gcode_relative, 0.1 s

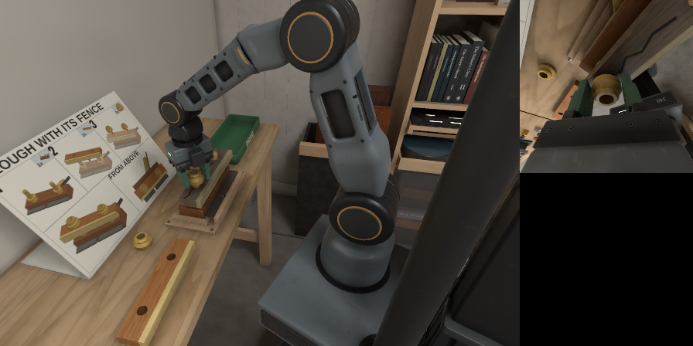R 465 54 127, 0 0 -100, -32 -95 0, 46. Base. Camera -30 461 580, 47 -66 -59, -82 -57 -2

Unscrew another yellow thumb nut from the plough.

G91 G1 X0.0 Y0.0 Z0.0 A-0.2 B0.1 C-11.8 S56.6
